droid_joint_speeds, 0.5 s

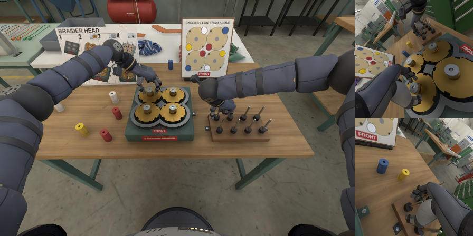R joints 99 26 -120 101 66 -88 136, 548 -182 70, 0 0 -100, 53 -85 0, 44, tips 15 17 124, 24 76 126, 7 77 125, -10 41 66, -22 40 59. L joints 80 27 -81 55 112 -69 -62, 654 129 110, 0 0 -100, -14 99 0, 40, tips 15 -19 124, 24 -74 125, 6 -75 125, -10 -40 66, -21 -39 59. Torso joints 686. Base. Head 0 52. Camera 126 0 571, 62 0 -78, 0 -100 0

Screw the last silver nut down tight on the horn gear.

[-0.01, 0.00, 0.00, -0.01, 0.00, 0.01, 0.00, 0.54, 0.000, 0.000, 0.000, 0.000, 0.000, 0.000, 0.000, 0.000, 0.000, 0.000, 0.000, 0.000, 0.000, 0.000, 0.000, 0.18, 0.30, -0.42, 0.84, -0.99, 0.73, 2.32, 0.58, 0.000, 0.000, 0.000, 0.000, 0.000, 0.000, 0.000, 0.000, 0.000, 0.000, 0.000, 0.000, 0.000, 0.000, 0.000, 0.002, 0.000, 0.000, 0.000, 0.00, 0.00]
